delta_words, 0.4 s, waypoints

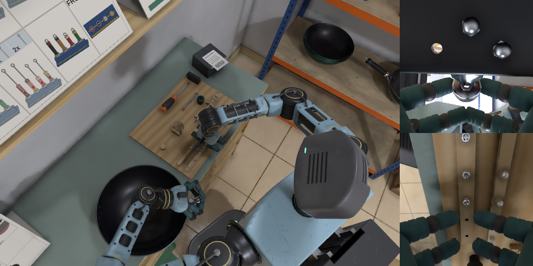R 125 1051 509, 8 99 11, -82 0 57, 13, tips 19 -15 110, 19 15 109, -19 14 109, -19 -15 109. L 101 977 255, 89 44 13, -16 2 99, 20, tips 19 18 107, 19 -18 108, -19 -5 107, -19 5 106. Base. Camera 1090, 8 88 46, 100 -9 0

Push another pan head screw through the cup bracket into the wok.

R left 1 down 22 tipaway 0 open 1t500500499i500500500m500500500r500500501 L right 0 close 15t500489493i500518486m500514488r500486488 B500500500
